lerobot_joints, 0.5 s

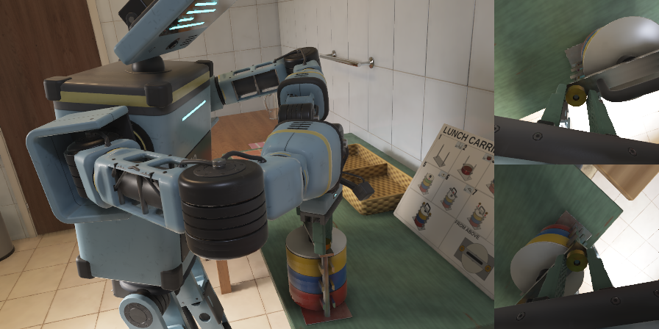R joints 102 40 -97 116 92 -86 -86, 376 -158 1043, -2 -1 -100, -31 -95 1, 29. L joints 108 12 -102 110 96 -78 78, 332 -11 1047, 2 1 -100, -31 -95 -1, 30. Torso joints 518. Base. Camera 397 -837 1482, -21 91 -36, 98 18 -11
{"right_j1.pos": 101.6, "right_j2.pos": 40.5, "right_j3.pos": -96.7, "right_j4.pos": 116.5, "right_j5.pos": 92.1, "right_j6.pos": -85.8, "right_j7.pos": -86.3, "right_grip.pos": 27, "left_j1.pos": 108.4, "left_j2.pos": 11.6, "left_j3.pos": -101.7, "left_j4.pos": 109.6, "left_j5.pos": 96.3, "left_j6.pos": -78.1, "left_j7.pos": 78.0, "left_grip.pos": 28, "t1.pos": 518.1, "forward.pos": 0.0, "left.pos": 0.0, "turn_left.pos": 0.0}

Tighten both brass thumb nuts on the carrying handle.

{"right_j1.pos": 102.2, "right_j2.pos": 40.6, "right_j3.pos": -97.1, "right_j4.pos": 116.7, "right_j5.pos": 92.4, "right_j6.pos": -85.5, "right_j7.pos": -34.0, "right_grip.pos": 21, "left_j1.pos": 107.2, "left_j2.pos": 11.8, "left_j3.pos": -100.5, "left_j4.pos": 109.4, "left_j5.pos": 95.6, "left_j6.pos": -79.6, "left_j7.pos": 25.8, "left_grip.pos": 20, "t1.pos": 517.8, "forward.pos": 0.1, "left.pos": -0.1, "turn_left.pos": 0.0}
